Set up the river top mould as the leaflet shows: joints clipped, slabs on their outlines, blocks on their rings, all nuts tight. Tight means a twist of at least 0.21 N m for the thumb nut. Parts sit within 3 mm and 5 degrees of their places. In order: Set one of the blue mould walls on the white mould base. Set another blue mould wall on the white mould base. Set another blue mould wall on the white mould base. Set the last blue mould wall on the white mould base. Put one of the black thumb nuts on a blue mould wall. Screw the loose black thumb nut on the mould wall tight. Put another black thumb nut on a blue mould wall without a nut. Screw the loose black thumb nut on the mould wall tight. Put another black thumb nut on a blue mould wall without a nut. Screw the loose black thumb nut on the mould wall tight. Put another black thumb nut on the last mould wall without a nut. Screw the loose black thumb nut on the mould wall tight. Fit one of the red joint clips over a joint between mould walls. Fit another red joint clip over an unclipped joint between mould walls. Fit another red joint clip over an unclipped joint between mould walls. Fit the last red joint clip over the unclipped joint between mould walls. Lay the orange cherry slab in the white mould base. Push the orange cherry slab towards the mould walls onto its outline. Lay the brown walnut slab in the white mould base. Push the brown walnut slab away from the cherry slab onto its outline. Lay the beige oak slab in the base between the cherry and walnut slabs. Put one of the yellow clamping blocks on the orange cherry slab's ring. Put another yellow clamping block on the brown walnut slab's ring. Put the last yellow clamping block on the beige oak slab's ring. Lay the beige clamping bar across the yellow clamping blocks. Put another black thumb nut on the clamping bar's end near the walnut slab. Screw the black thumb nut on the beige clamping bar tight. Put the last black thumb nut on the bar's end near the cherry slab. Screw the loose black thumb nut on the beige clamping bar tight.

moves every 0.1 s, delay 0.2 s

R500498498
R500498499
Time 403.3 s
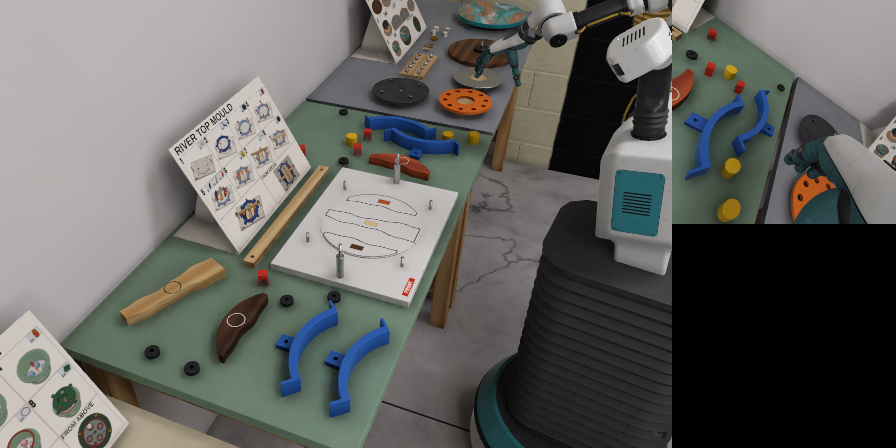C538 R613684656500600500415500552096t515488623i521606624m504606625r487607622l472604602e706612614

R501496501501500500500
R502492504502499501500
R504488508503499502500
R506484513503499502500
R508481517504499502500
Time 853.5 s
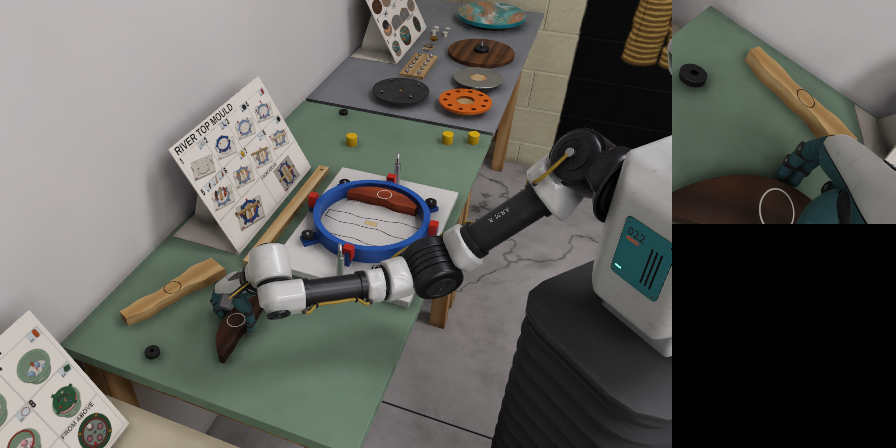C538 R444734474500600500421500562058t515510624i523583625m506583625r490541566l478539560e544693467

Rt500504500i500495500m500495500
Rt500504500i500495500m500495500
Rt500499500i500495500m500501500
Ri500499500m500501500
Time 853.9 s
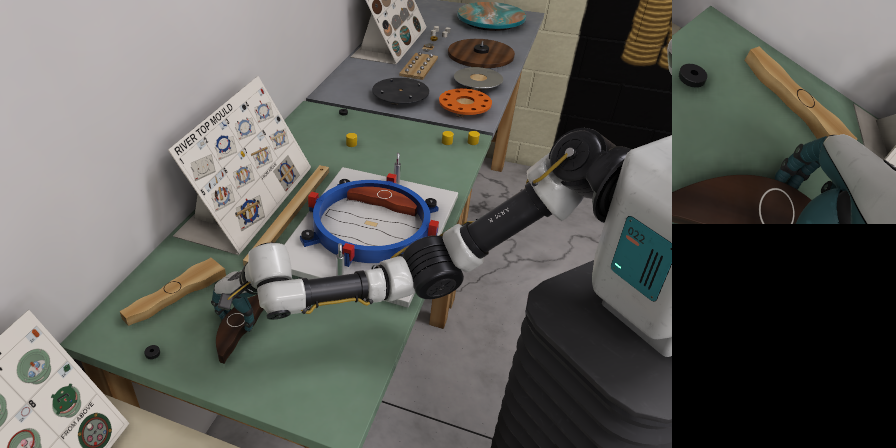C538 R444734474500600500421500562050t515512624i523577625m506579626r490541566l478539560e544693467

Rt501510499i500497500m500495499r500500499l501500499
Rt502521497i499492499m500489498r500500497l501500497
R502496500t502528495i499488498m500486497
R501486500r500500497
R501472500t501527494i499486497m499485496r500500497l500500498
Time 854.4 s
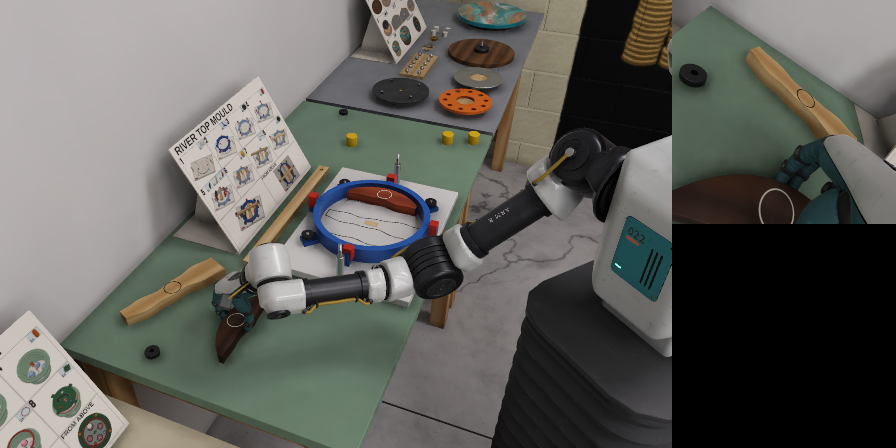C538 R444734474500600500421500562048t515514624i523576626m507579625r490541564l479540557e544693467

R500456499r500500497l500500498
R502446500r500500497l501501498
R503442502500496500500r500500497l501501498
R506443506500490500500
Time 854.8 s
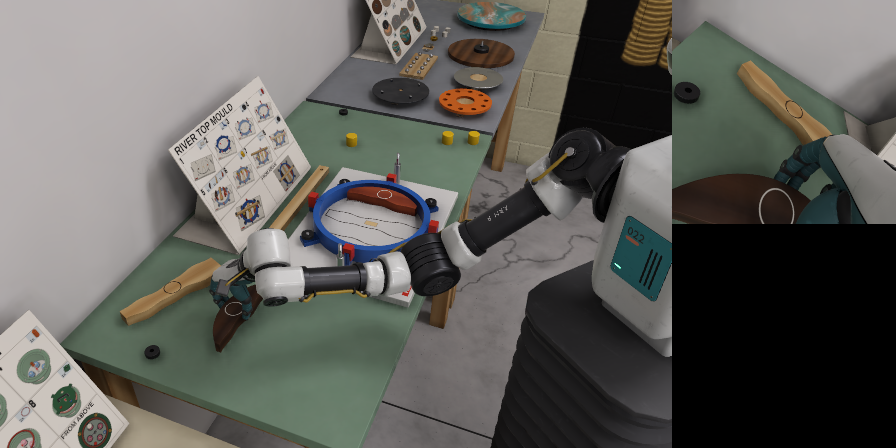C538 R444720474500600500421500562047t515515624i524576625m506578625r490540561l479540555e542691468

R512456513500480500500r500501497l500500498
R517467520500470500500
R521482523500464500500
R521490523500462500500r499501499l500501499
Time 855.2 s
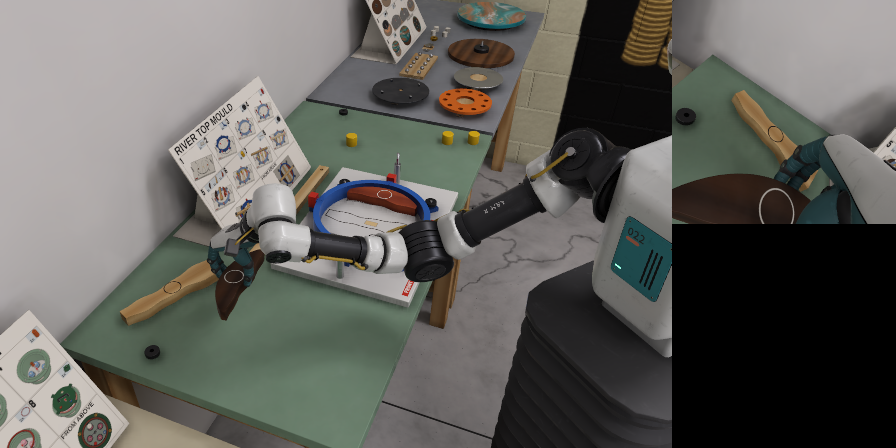C538 R448702479500600500406500535047t515515624i524576625m506578625r491541557l479540552e542689480

R521496521499464500500
R519497518499467500500
R516497515499473500500r500501499l500501499
R512498510499480500500
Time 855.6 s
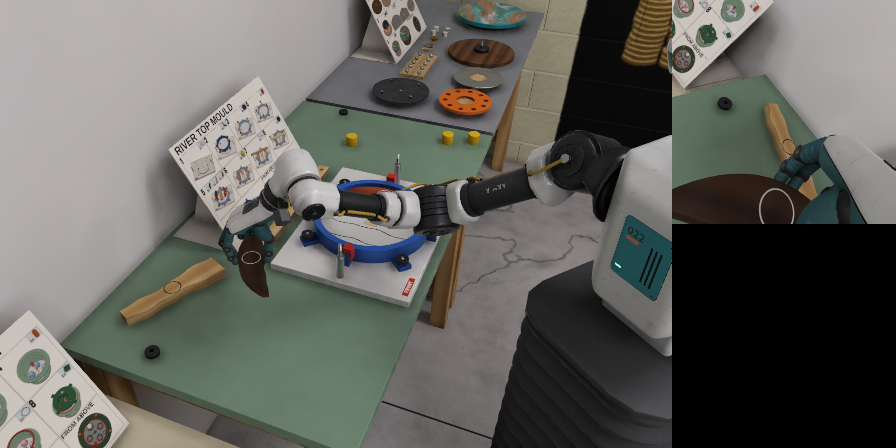C538 R455700487500600501400500493047t515515624i524576625m506578625r490542557l479541552e551683509

R507498506499489500500
hold
hold
hold
